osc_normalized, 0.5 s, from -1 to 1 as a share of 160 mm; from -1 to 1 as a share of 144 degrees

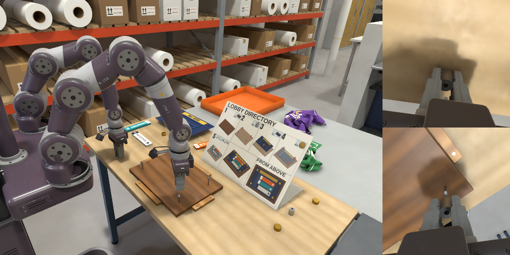R 370 -328 102, 0 0 -100, -48 -88 0, 18. L 342 95 19, 0 0 -100, 0 -100 0, 18. Base. Camera -73 -894 714, 58 67 -47, 76 -65 2

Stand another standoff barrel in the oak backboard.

[0.066, -0.038, -0.002, 0.000, 0.000, 0.000, 1.00, 0.009, -0.065, 0.421, 0.000, 0.000, 0.000, 1.00, 0.000, 0.000, 0.000]
